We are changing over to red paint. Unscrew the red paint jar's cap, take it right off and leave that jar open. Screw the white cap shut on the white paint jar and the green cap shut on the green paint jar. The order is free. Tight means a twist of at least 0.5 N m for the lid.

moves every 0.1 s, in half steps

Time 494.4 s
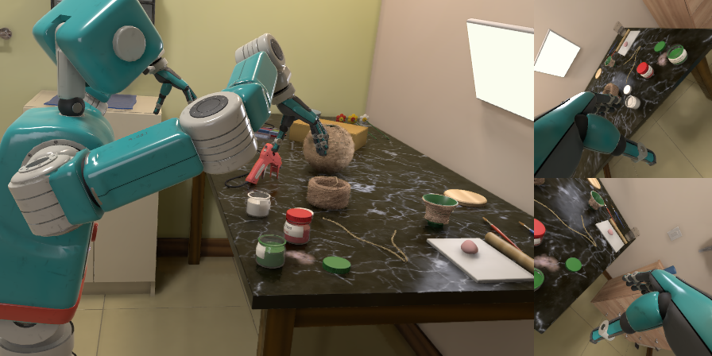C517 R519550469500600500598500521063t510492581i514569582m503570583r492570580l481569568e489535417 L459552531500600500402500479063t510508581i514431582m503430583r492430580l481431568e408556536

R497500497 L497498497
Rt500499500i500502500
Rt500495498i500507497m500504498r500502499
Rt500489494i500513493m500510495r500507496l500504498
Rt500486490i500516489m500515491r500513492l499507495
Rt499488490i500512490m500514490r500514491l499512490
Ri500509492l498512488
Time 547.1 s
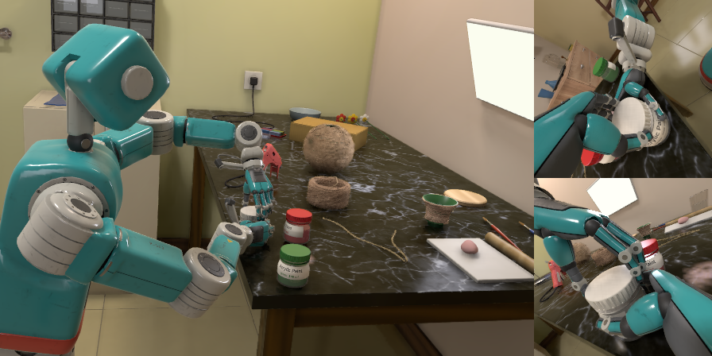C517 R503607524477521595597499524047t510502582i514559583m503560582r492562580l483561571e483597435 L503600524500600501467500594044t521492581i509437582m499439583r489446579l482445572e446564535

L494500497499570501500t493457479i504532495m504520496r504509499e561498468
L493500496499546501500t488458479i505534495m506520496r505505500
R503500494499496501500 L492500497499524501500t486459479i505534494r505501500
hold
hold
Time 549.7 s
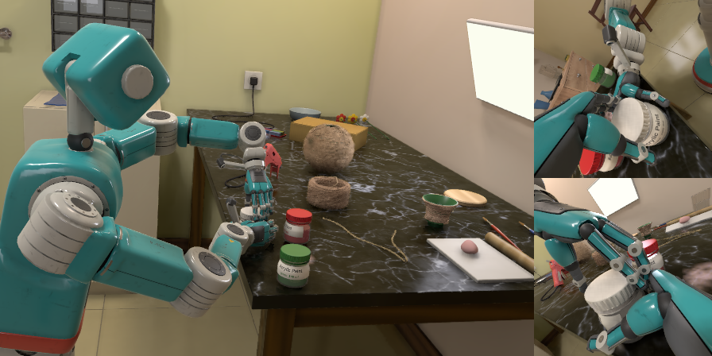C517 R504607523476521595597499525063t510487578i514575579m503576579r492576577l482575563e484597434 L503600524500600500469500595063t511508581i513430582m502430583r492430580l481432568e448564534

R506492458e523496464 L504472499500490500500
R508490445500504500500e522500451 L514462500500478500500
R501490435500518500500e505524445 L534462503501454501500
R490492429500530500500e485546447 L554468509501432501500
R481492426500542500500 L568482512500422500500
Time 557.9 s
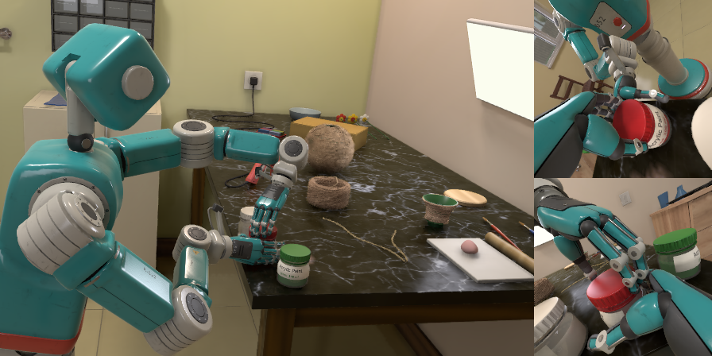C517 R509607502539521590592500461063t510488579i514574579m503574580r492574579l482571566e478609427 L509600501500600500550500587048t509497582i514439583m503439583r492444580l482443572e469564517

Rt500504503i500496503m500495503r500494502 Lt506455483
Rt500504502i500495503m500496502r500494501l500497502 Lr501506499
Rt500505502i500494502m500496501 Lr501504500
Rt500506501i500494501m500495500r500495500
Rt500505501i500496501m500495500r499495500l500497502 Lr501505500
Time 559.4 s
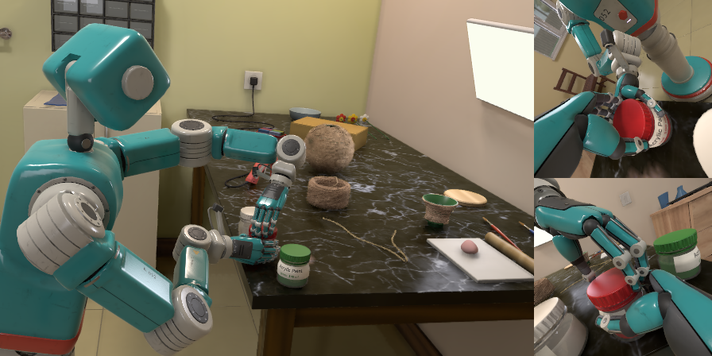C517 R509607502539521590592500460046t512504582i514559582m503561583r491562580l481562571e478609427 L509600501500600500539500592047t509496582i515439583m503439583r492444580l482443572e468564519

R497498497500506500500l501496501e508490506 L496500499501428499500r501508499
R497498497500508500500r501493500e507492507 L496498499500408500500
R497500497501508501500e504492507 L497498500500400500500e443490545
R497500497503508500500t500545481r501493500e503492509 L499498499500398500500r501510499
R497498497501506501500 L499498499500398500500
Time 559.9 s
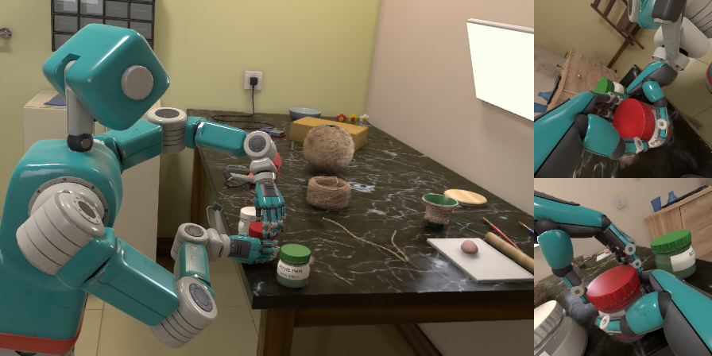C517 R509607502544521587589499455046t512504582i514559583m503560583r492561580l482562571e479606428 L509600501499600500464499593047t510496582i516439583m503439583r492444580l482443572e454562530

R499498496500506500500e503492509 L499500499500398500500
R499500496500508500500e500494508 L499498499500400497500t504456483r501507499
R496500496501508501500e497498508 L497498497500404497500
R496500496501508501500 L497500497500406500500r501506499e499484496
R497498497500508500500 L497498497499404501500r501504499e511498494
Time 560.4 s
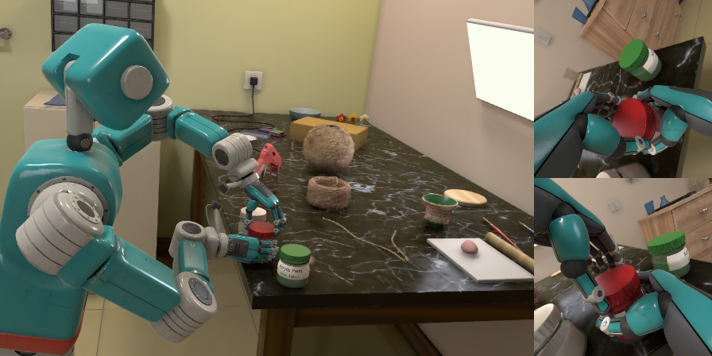C517 R509607502550521584586500449046t511503582i514558583m503560583r492561580l482562571e479606431 L508600501499600501405499530047t512497583i515439583m503439583r492445580l482443572e446556533

R497500497500506500500t500546481i500473494m501484497l502497501 L499498499499400499500
R497500497503506500500 L499498499500398497500
R499498496503508500500 L499498499501398499500
R499498496500508500500t501547480i499474494l500498501 L500498500500398500500e556480457
R497498497500508500500 L500498500500398500500
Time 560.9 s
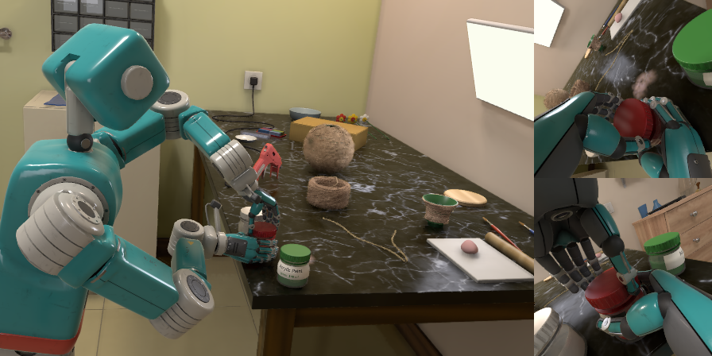C517 R510607502556521580582500443046t510503582i515558583m503560583r492562580l483563571e478606433 L508600501500600500425500434047t512497583i515440583m503440583r492445580l482443572e456552526

R496500496500508500500 L499498499500398500500e553486448
R497500494500508500500 L499498499500398500500
R499498496500508500500 L499498499500398500500e546498447
R497500497500506500500 L497498500500398500500
R496500496500506500500 L497498500500398500500t501455482i497527495m500514498r501505500
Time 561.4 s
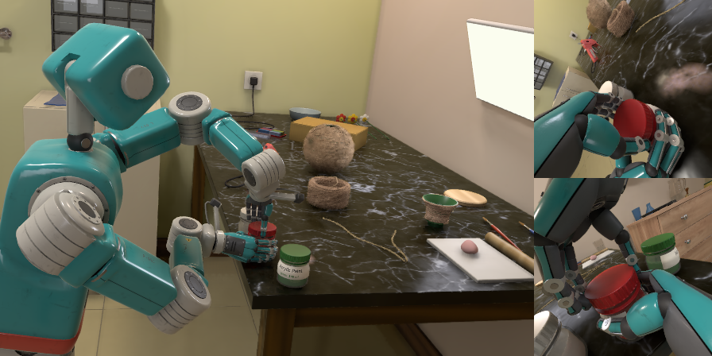C517 R510607502561521577578500438046t510503582i515558583m504560583r492562580l483563570e476605435 L509599501500600500509500400047t512497583i515440583m503440583r492445580l482443572e468550513

R497500494500508500500 L497498497500398500500e533518457
R499500496500508500500 L497498497500398500500e529514455
R499500496501508499500 L497498497500400500500
R499500496501506499500 L497496500497404500500e522520468
R499500499500506500500 L496494499497422500500
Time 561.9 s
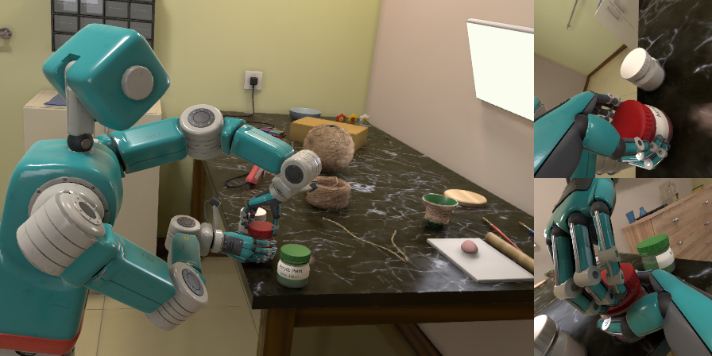C517 R510607502566521573574500433046t510503582i515557583m504560583r492562580l482563570e475605438 L509599501500600500584500446047t510497582i513440583m502440583r492444580l482443572e475555503

L497492497500444500500t502455483i500527496r502506499e512500466
L497492497500470500500e506496475
Rt503546481 L499490499e503498486
Lm501515498r502508499
hold
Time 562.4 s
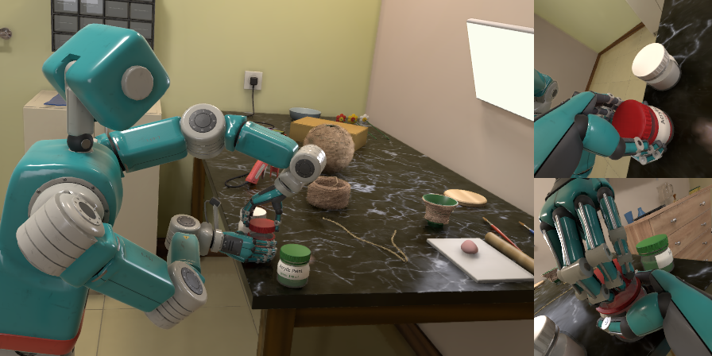C517 R510607502566521572573500432046t510503582i515558583m504560583r492562580l482563570e474605438 L509598501500600500593500463047t510497582i514440583m502440583r492444580l482443572e476553499

hold
L494492497
L496482499501504499500
L500470511500514500500
L505464531500524500500
L515472561500540500500
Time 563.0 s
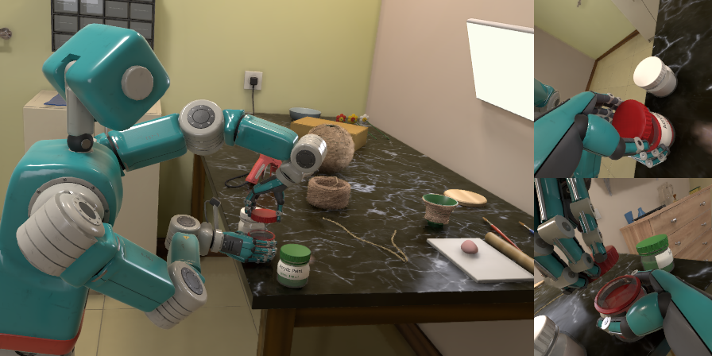C517 R510607502566521572573500432046t510503582i515558583m504560583r492562580l482563570e474605438 L510592504500600499589500454047t510497582i514440583m502440583r492444580l482442572e475551499

L523486587501556499500
L527494599501568499500
L528500604500574500500e494526534
L524514594501568501500e492534538
L517534578503554500500e495536532
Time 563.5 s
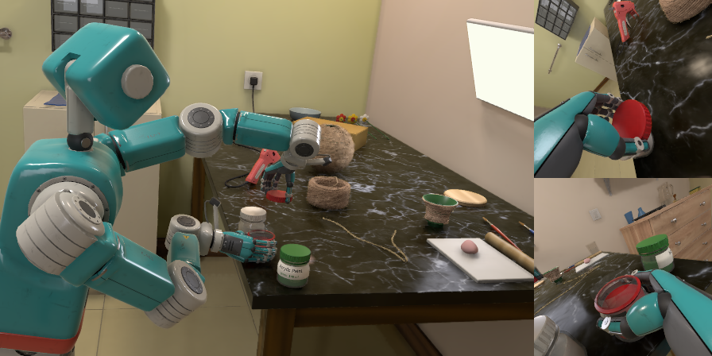C517 R510607502566521572573500432046t510503582i515558583m504560583r492562580l482563570e474605438 L518592530499600499548500412047t510497582i514440583m502440583r492444580l482442572e473555507

R499498496 L511562545501530499500e498548521
L503584517e510556507
L497580503
L494562497501498499500
L493538496
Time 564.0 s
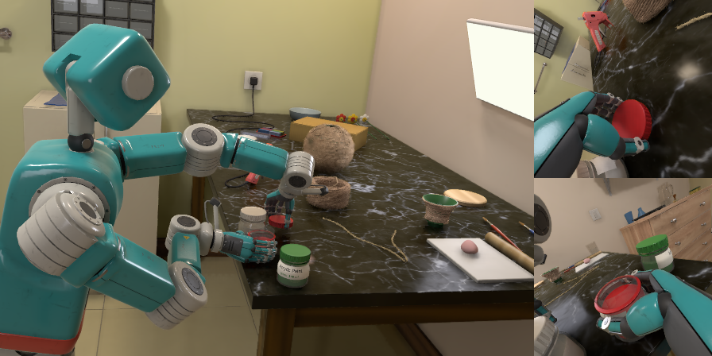C517 R510607501566521572573500432046t510503582i515558583m504560583r492562580l482563570e474605438 L520610536500600500537500407047t510497582i514440583m502440583r492444580l482442572e474566511

L493518496
hold
L494500497
hold
hold
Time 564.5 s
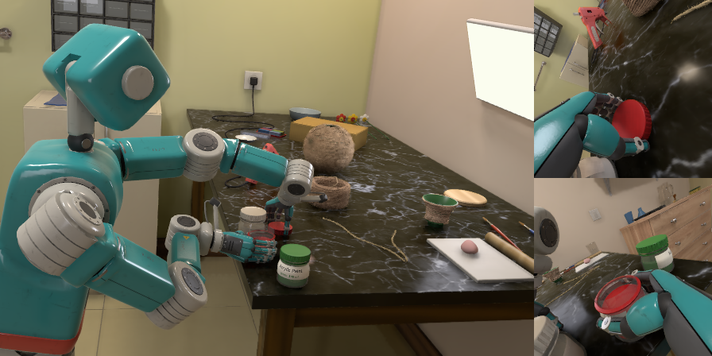C517 R510607501566521572573500432046t510503582i515558583m504560583r492562580l482563570e474605438 L520613536500600500537500407047t510497582i514440583m502440583r492444580l482442572e474568510

Rt501537489i498479497m500488498r501494500l500498501 Lt502464491i499521498m501512499r501506500
Rt500514499i499493500m500496500r500498500l500499500 L493498496500498500500t500487499i499507500m500504500r500502500
Rt500499500i500501500m500501500r500501500l500501500 Lt500501500i500499500m500499500r500499500l500499500
R499498499500498500500t500497500i501503500m500503500r500503500l500503499 Lt500503499i500497500m500497500r500497500l500497500
Rt499495499i501504500m500505500r500505500l500504498 L494496497500498500500t500504499i500495500m500495500r501494500l500495499
R499496496t499485497i500514497m500517495r500516495l499513491 Lt500516496i500493499m500491500r500485500l500490496
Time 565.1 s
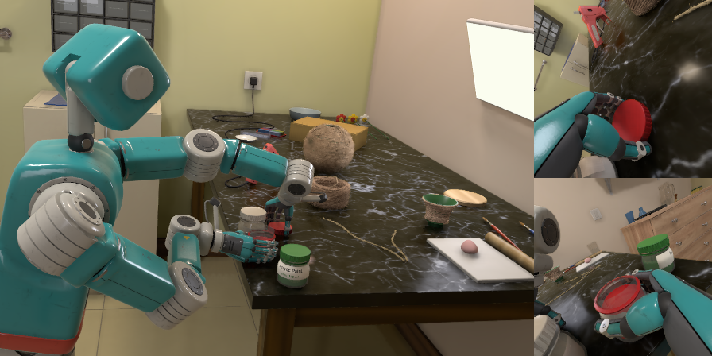C517 R510607502566521572574500433052t511500582i515561583m503563583r492564580l482565570e474605438 L520613536500600500538500407053t510500582i514437583m502437583r492442580l481440572e474568510

Rt499484495i499516495r500514495l499513491 Lt500512498m500493500r500488500
Rt500489496i499510496m499508497r500507497l500507495 Lt500506499m500496500r500493500
Rt500497498i499503498l500499500 Lt500498501
Ri499500500r500498501l500497502 Lt500496501
hold
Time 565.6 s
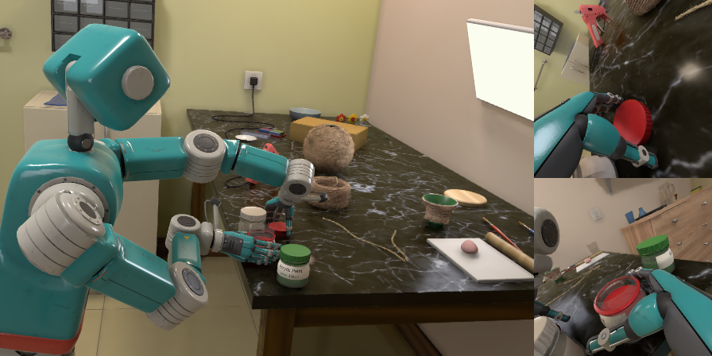C517 R510607501566521572574500433063t510486578i514575578m503576579r492576576l482574564e474605438 L520613536500600500538500408063t510510581i514431582m502430583r492430581l481432568e475568510

Rt500501500
L490498496
hold
hold
L493496496
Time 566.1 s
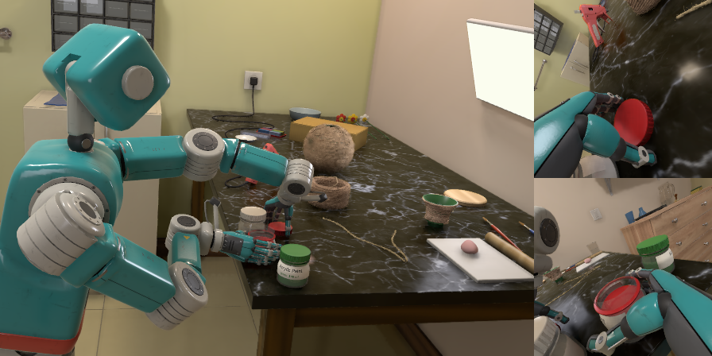C517 R510607501566521572574500433063t510487578i514575579m503576579r492576577l481574564e474605438 L520613536500600500538500408063t510508581i514431582m502430583r492430581l481432568e474568510

hold
hold
hold
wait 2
R492498491500494500500 L494492497
R486496483500486500500 L494482497
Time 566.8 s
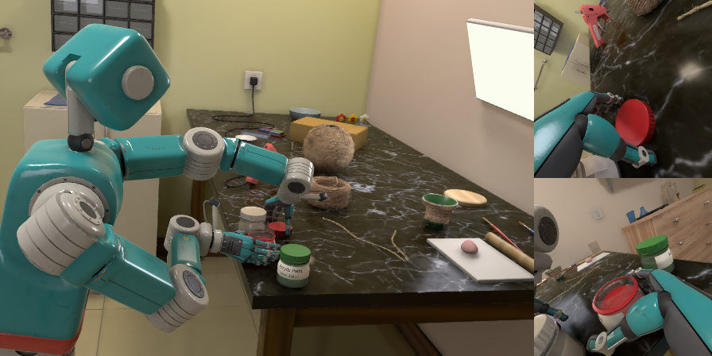C517 R509607501565521573575500434063t510487578i514575579m503576579r492576577l481574564e475606437 L519612536500600500538500408063t510508581i514431582m502430583r492430581l481432568e474567510

R479494473501476499500 L493466496
R472492463501470499500 L493450496
R467488454500470500500 L493434496500502500500
R467484449500476500500e507518435 L487422496500508500500
R470478446500486500500 L477420494500520500500
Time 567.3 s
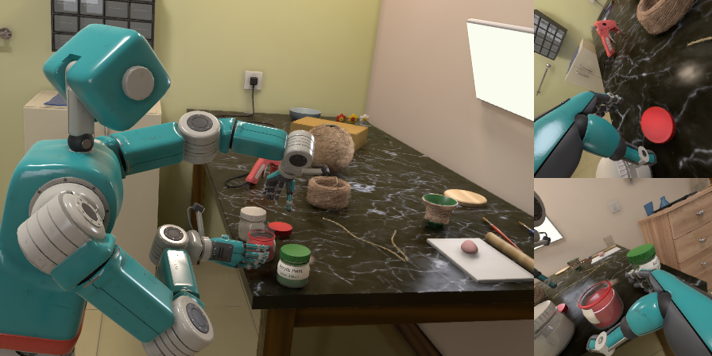C517 R501604490544521587589500455063t510487578i514575579m503576579r492576577l481574564e479610421 L518596536500600500534500406063t510508581i514431582m502430583r492430581l481432568e472559512

R470476446500494500500 L468426493500532500500
R477480456 L468444493501532499500
R485486470 L475464491500526500500
R493492484 L486482494500516500500
hold
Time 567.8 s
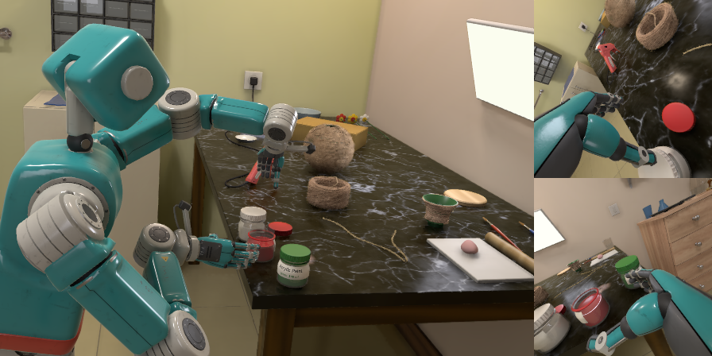C517 R497600482543521588590500456063t510487578i514575579m503576579r492576577l481574564e478612413 L513585535500600500512500401063t510508581i514431582m502430583r492430581l481432568e461550520

hold
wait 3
L499500499
L501500499
hold
hold
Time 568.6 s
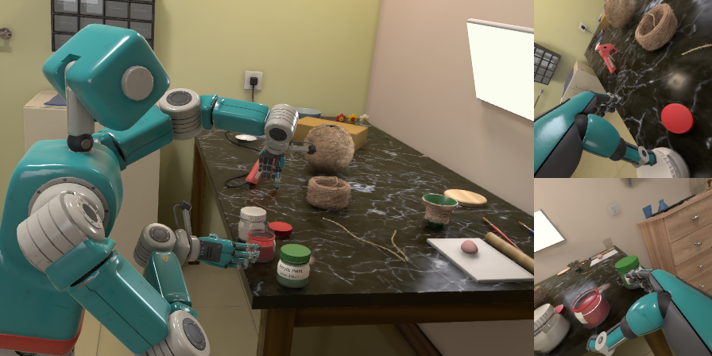C517 R497600482543521588590500456063t510487578i514575579m503576579r492576577l481574564e478612413 L513585535500600500513500401063t510508581i514431582m502430583r492430581l481432568e462550520

hold
hold
hold
hold
hold
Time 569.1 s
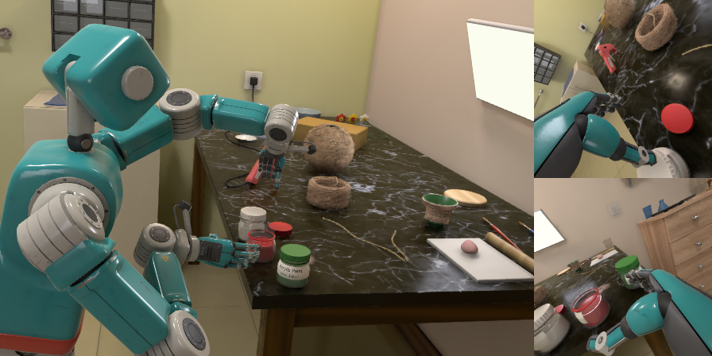C517 R497600482543521588590500456063t510487578i514575579m503576579r492576577l481574564e478612413 L513585535500600500513500401063t510508581i514431582m502430583r492430581l481432568e462550520

hold
hold
hold
hold
hold
